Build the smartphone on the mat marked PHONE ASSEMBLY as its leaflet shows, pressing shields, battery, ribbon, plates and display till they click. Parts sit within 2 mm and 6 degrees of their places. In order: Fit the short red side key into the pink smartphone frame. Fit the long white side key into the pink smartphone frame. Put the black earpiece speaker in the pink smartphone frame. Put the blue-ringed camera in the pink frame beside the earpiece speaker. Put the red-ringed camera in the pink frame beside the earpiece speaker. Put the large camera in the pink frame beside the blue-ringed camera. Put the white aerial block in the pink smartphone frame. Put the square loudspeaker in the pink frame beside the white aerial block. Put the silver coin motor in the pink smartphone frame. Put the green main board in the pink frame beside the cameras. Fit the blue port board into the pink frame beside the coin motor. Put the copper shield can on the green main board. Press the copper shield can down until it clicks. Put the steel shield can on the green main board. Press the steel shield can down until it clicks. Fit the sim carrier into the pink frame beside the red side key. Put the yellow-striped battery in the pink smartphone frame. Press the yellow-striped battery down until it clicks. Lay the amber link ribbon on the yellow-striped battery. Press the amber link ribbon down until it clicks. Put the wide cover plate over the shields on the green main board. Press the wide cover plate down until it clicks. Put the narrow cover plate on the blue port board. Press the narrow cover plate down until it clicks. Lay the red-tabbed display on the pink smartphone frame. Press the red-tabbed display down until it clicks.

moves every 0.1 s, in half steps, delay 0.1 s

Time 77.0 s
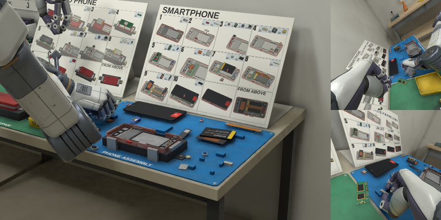C521 R462637598523588541597480488004t517533606i519560608m507544574r490540566l478539560e456608504 L430581622517598489407520530000t514461623i521452625m504451624r488449622l472447610e344556583

R500504500499500502500
hold
hold
Rt500505500i500495500
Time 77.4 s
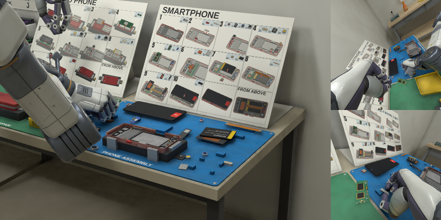C521 R462638598522589541598481489004t517533606i519560608m507544574r490540566l478539560e456608504 L430581622517598489407520530000t514461623i521452625m504451624r488449622l472447610e344556583

hold
Ri500495500 Li500498500
Ri500495500
Rt500497499i500499499
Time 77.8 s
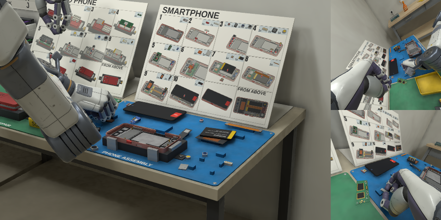C521 R462637598522589541598481489000t517538607i519556608m507544574r490540566l478539560e456608504 L430581622517598489407520530000t514461623i521452625m504451624r488449622l472447610e344556583

Rt501500498i501497498m500500498r500500498l501500498
Rt501502498m500500497r500500497
Ri501496499m500500497r500500497l501500497
Rt500503499m500500497r500500497
